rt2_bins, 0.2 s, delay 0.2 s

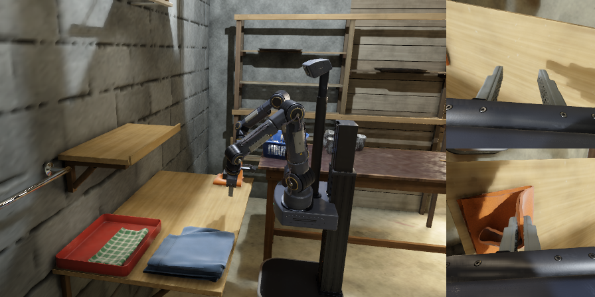R 397 -180 124, -1 54 -84, -3 84 54, 8. L 379 275 131, 10 -42 -90, -2 91 -42, 50. Base. Camera 172 1816 770, 15 -95 -27, -99 -17 2

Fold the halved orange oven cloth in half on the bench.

0 128 139 134 118 129 128 238 128 128 128 128 128 128 139 128 128 128
